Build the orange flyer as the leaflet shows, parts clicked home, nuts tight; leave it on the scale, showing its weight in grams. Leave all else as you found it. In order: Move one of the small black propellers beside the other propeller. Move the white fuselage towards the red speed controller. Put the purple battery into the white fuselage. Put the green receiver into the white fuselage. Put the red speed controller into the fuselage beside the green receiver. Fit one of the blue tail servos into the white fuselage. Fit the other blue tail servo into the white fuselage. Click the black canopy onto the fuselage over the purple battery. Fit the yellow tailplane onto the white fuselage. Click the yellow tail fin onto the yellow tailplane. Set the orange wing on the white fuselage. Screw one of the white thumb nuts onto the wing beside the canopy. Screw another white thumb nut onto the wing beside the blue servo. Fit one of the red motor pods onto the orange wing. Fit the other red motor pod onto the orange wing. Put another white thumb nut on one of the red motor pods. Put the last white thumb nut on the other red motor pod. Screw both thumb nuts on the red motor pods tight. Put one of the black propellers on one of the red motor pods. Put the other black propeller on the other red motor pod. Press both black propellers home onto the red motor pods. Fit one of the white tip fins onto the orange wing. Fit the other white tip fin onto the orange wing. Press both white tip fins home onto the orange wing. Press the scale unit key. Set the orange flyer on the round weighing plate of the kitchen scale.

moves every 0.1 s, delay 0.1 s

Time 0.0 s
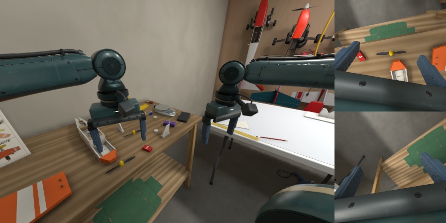C524 R546561337500600501409500458110e609506295 L469556322500600500409500458110e414511272 E475524

hold
R500498500 L500498500
R500492500e500492500 L500492500e500492500
R500485500e500484500 L500485500e500484500
R500478500e500478500 L500478500e500478500
R500474500e499476499 L500474500e501477500
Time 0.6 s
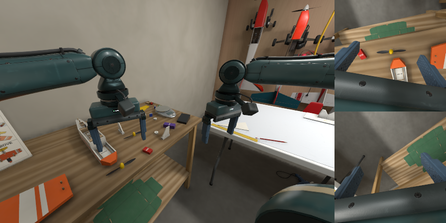C524 R546561337500600501409500458110e609507295 L469555322500600500409500458110e414512272 E475524

R500473500e499477499 L500473500e501477500
R500477500e500479500 L500477500e500478500
R500480500e500479500 L500479500e500478500
R500479500e500478500 L500479500e500479500
R500479500e500479500 L500480500e500479500
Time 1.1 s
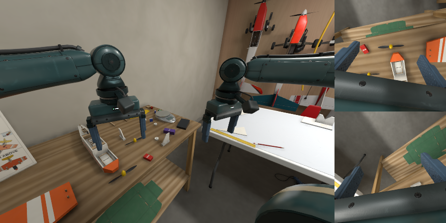C524 R546560337500600501409500458110e609506295 L469554322500600500409500458110e414511272 E475524

R500479500e500479500 L500479500e500479500
R500480500e500479500 L500480500e500479500
R500481500e500480500 L500480500e500480500
R500485500e501482501 L500485500e499482501
R500492500e501488502 L500492500e499488501
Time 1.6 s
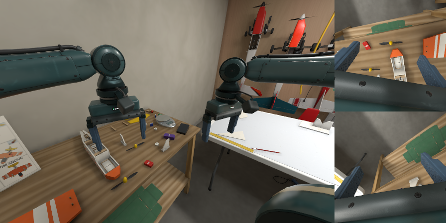C524 R546560337500600501409500458110e609506295 L469554322500600500409500458110e414511272 E475524

hold
hold
hold
hold
L493501496500499500500
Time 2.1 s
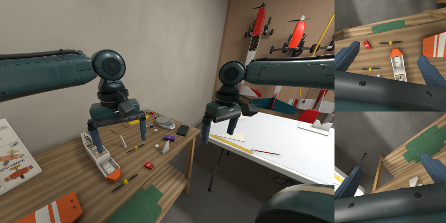C524 R546561337500600501409500458110e609506295 L469556322500600500409500458110e414511272 E475524

L484505491500497500500
L472509484500495500500
L464511480500493500500
L458512477500492500500
L455514475500492500500e462507467
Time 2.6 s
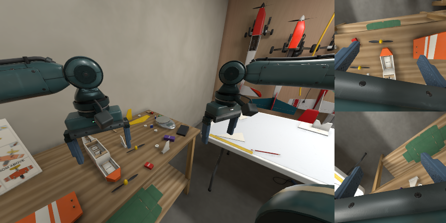C524 R546561337500600501409500458110e609506295 L457560315500600500413500451110e403513266 E475524

L454514474500492500500
L455514474500492500500
L455514474499492500500
L455514474499492500500
L454514475500491500500e475513457
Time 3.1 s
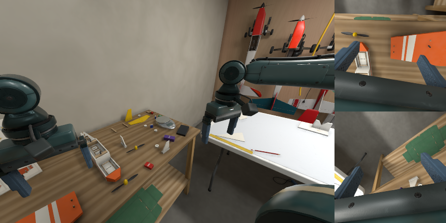C524 R546561337500600501409500458110e609506295 L433567301500600500421500439110e384519248 E475524

L454514475500491500500e479513456
L456513475500492500500e483514457
L459513477500493501500
L465511481500494501500
L473509484499495500500
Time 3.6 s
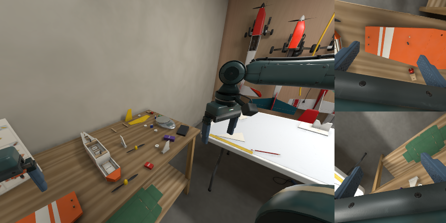C524 R546561337500600501409500458110e609506295 L410574288500600501431501428110e374527225 E475524

L482505490499497500500
L489503494500498500500
L495501498
L498501499
hold
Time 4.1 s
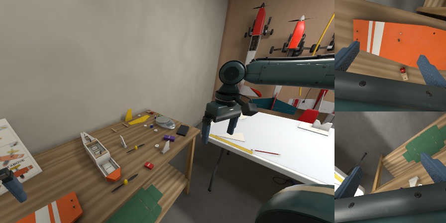C524 R546561337500600501409500458110e609506295 L403576284500600500434501425110e372531216 E475524

hold
E502501
E519510
E547526
E575542
E589550
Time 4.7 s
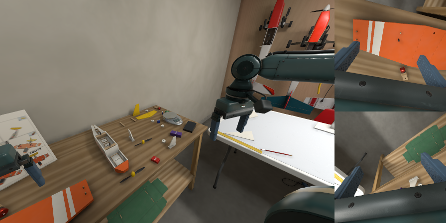C527 R557560333500600501406500467110e615505284 L409576294500600500427500432110e371529230 E481528

E580544
E553529
hold
hold
hold
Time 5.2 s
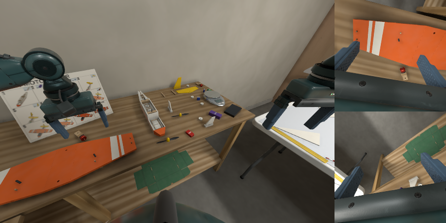C537 R586557312500600501400500499110e626502247 L434572322500600500409500459110e378526273 E500538

hold
hold
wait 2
B502497505
B506491512
B510485521
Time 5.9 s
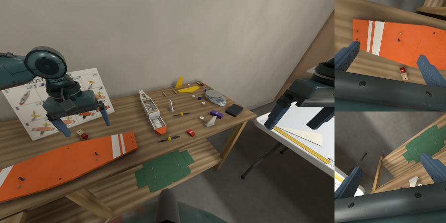C537 R587557311500600501400500499110e627502247 L435572322500600500409501459110e378526274 E500538

B514479528
B518475535
B521471540
B524468545
B525465548
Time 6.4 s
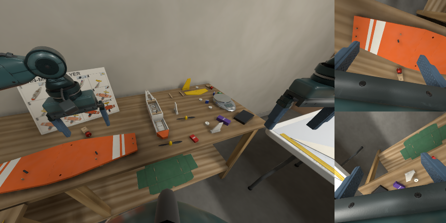C537 R587557311500600501400500499110e627502247 L435572322501600500409501459110e378526274 E500538

B526464550
B526464550
L500500500 B526465549
B524467547
B522470543
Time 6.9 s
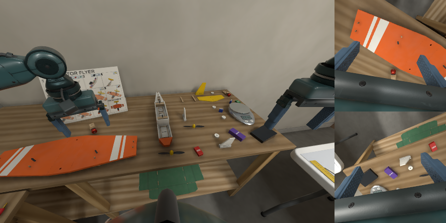C537 R587557311500600501400500499110e626501246 L435572322500600500409501459110e378526274 E500538

B519473538
B516477531
B512482524
B508488516
B504495508
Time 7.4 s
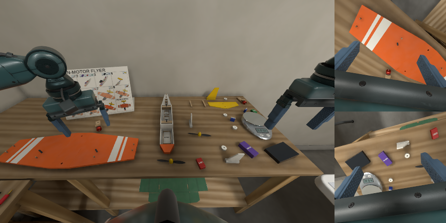C538 R587557311500600500400500499110e626501246 L435572322500600500409500459110e378526274 E500538

hold
hold
hold
hold
hold
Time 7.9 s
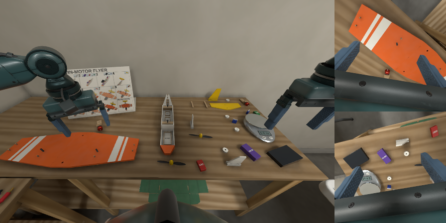C537 R587557311500600501400500499110e627502246 L435572322500600500409500459110e378526274 E500538

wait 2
R501500500
R502500499
R505500499500501501500
R507500498501501501500e503504493
R509500497501501502500e503504490
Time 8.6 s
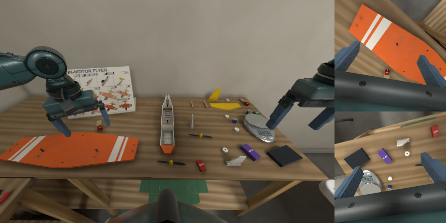C537 R588557311499600501400499500110e627503246 L435572322500600500409500459110e378526274 E500538

R510500496501500502500e504506489
R511501496501500502500e506510489
R512502496501500503500e506511488
R512504495501500503500e507513487
R512505495502500504500e507516487
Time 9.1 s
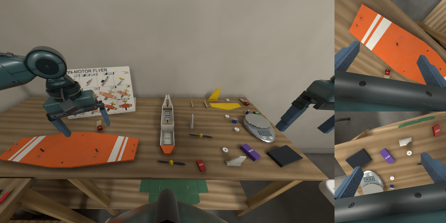C537 R594557309495600503400495500110e630507240 L435572322500600500409501459110e378526274 E500538

R511506495502499505500e507518488
R509507496501498505500
R507508496501497505500
R505510497501496505500e507523494
R502510498502494506500e507526496
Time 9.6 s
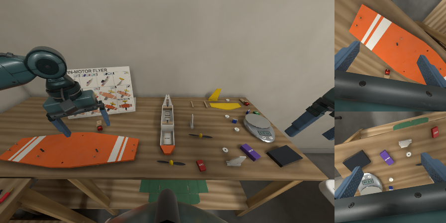C537 R599561307486599506401486497110e634516234 L435572322501600500409501459110e378526274 E500538

R499511500502493506500e506526500
R496512502502492506500e505526504
R493512503501490505500e505525506
R490511504502488505500e504525511
R488510506502487504500e503522514
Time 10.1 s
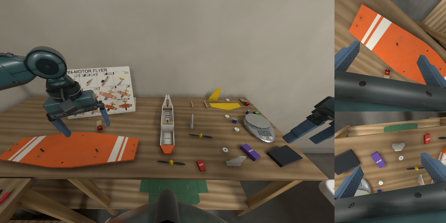C537 R597567307475597506405476482110e636530235 L435572322500600500409500459110e378526274 E500538

R485508508502486503500e501518517
R484507508502486502500
R483505508502485501500
R482503509503485499500e498510523 Le501500500
R482502510503484498500e497504524 Le500500499
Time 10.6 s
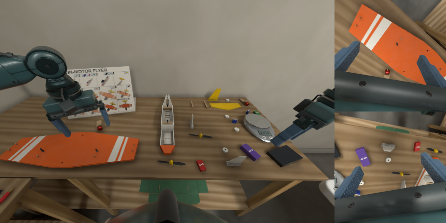C537 R589571311469595502414473457110e637539244 L435572322500600500409500459110e378526274 E500538

R483500510503484497500e498500523
R485499509502484496500e496497524 Le500499499
R487498508502485495500e494494522
R489496507503486494500e495492520 Le500500500
R490496506502487494500e494490518
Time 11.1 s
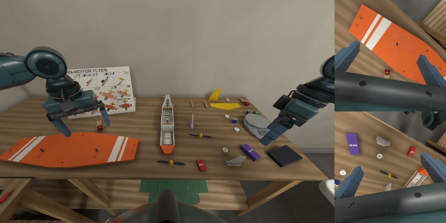C537 R581571316476597498427481434110e635539256 L435572322500600500409500459110e378526274 E500538

R491495506502488494500e494488517
R494495506502489493500e494486515
R496494505502490493500e494486513
R497494505502491493500e494487512
R498495504502493493500e495487509
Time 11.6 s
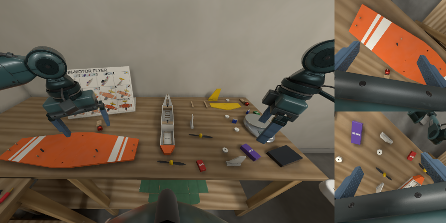C537 R577568319488599498441491420110e632533265 L435572322500600500409500459110e378526274 E500538

R499495503501494494500e496487506
R500495502501495495500e496489505
R500496503501496496500e497492504
R501497502501497496500e498492502
R501498501
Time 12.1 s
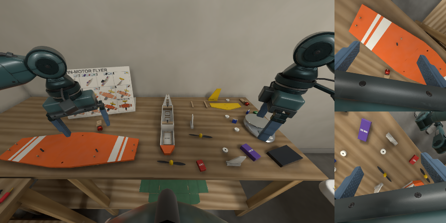C537 R577565320497600500448498414110e630527268 L435572322500600500409500459110e378526274 E500538

R500498500500499499500
R500499500500499499500
hold
hold
R499490500 L491501500500501500500
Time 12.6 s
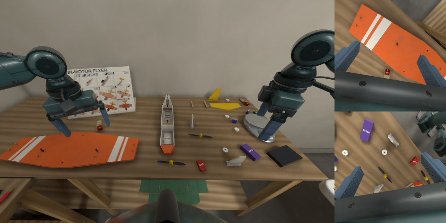C537 R577565320500600500450500413110e629525269 L435572322500600500409500459110e378526274 E500538

R496482500500500500460 L481503500500502500500
R482492500499497497460 L468505500500503500500
R467512499497494493460 L460506500500503500500
R459526499496493491460 L454506501500504500500
R457529499496493491460e470491540 L454506501500504501500
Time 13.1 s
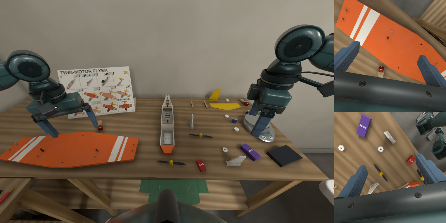C537 R570563320505600498454501411091e625522276 L423574322501600500407501463110e374530267 E500538

R457530499496493492460e465493541 L460506500500504501500
R457531500497493492460e460496541 L467505500500503501500
R458531500497493492461 L476504500
R458531500497493491500 L484502500500501500500
R457530500497494491500 L493501500
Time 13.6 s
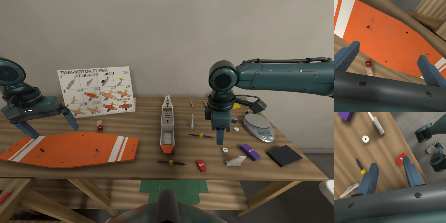C537 R545580320523597493467501406042e606520297 L403577322500600500405500468110e370534257 E500538

R457530501498493491500 L498500500
R458530501498493492500e441511526
R458530500499493492500e441511520
R457529501499493492500
R457529501498493491500
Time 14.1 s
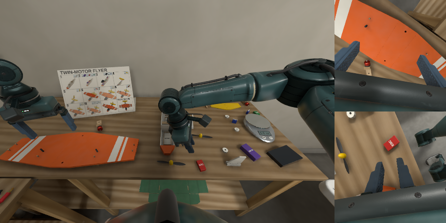C537 R523596319539592493479501402025e576525312 L402577322500600500405500469110e370534256 E500538

R462527501498493492500
R468525500499494494500
R481521500500497497500 L500500500
R492517500500499499500
R499510501
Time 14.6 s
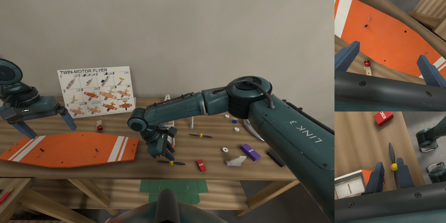C537 R507609319550587494488500401025e550535315 L402577322500600500405500469110e370534256 E500538

hold
hold
hold
R497507499
R495514497
R496519497
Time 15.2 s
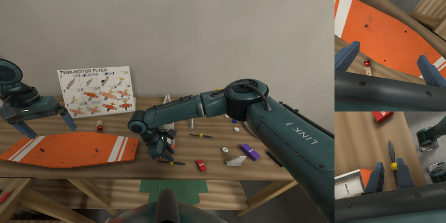C537 R506612319550587494488500401025e549537315 L402577322500600500405500469110e370534256 E500538

R498519499e495508499
R500517500
R500512500
R500507500
hold
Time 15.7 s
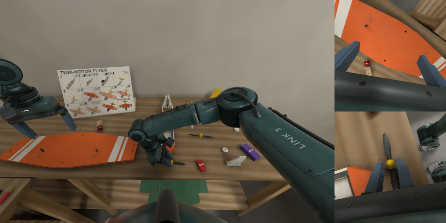C537 R505621318550587494488500401025e546542314 L402577322500600500405500469110e370534256 E500538

R500500501
R500500501500500500475
hold
hold
hold
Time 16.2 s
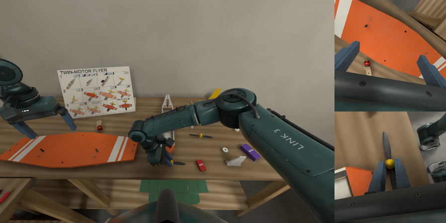C537 R505622319550587494488500401017e546543314 L402577322500600500405500469110e370534256 E500538

hold
hold
R501489500
R503479502
R511473509500502500500
R522474517500503500500
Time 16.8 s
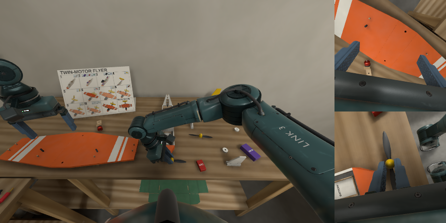C537 R506616319549587494488500401017e548540315 L402577322500600500405500469110e370534256 E500538

R532482526500505500500
R538493531500505500500e529491501
R541499533500505500500e528494500
R541500534500505500500
R541500534500505500500
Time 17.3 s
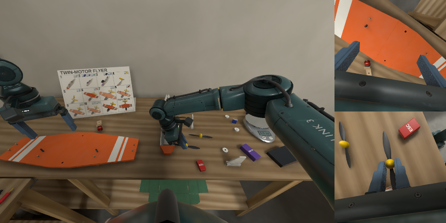C537 R524610334549587490480500402017e562535315 L402577322500600500405500469110e370534256 E500538

R541500534500505500500
R541499533500505500500
R541499534501505500500
R540499534501505500500e511501498
R540500534500504500500e505501499
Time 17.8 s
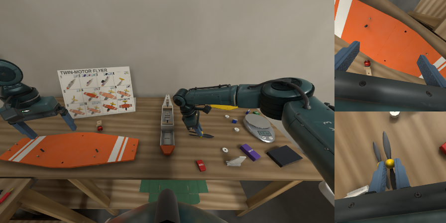C537 R546610352547587486471500404017e573536314 L402577322500600500405500469110e370534256 E500538

R540499534500504500500
R538501532501505500500
R532508527501504500500
R523515520500502500500
R512518512500501500500
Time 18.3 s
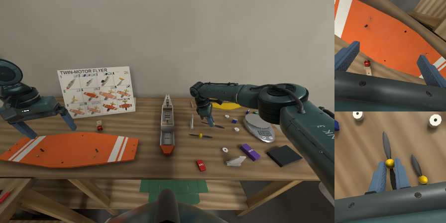C537 R565612368546587482463500407017e573539314 L402577322500600500405500469110e370534256 E500538

R504516505
R500510501
hold
R499500500
hold
hold
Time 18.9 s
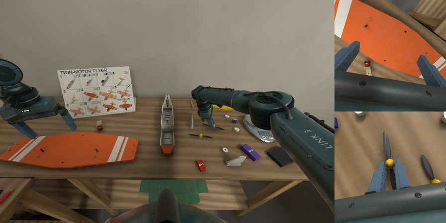C537 R567618370546587481463500407017e570545315 L402577322500600500405500469110e370534256 E500538

hold
R498504501
R497508502
R497510502
R499508501501500500515
hold
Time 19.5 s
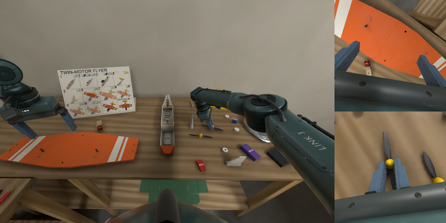C537 R566621370546587481463500407017e568547315 L402577322500600500405500469110e370534256 E500538

R500501500500500500500
hold
hold
hold
R501489499 L501490500
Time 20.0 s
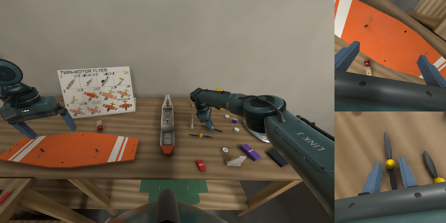C537 R566621370546587482463500407032e568548315 L402577322500600500405500469110e370534256 E500538

R503479496500501501520 L504481502500500500478
R513478485503508504500 L517484511501502501500
R523485472506516509500 L531495519502503501500
R531490463507521512500e574476474 L542504525503504501500
R533493459508523513500e573480465 L545508526503504501500e516489535
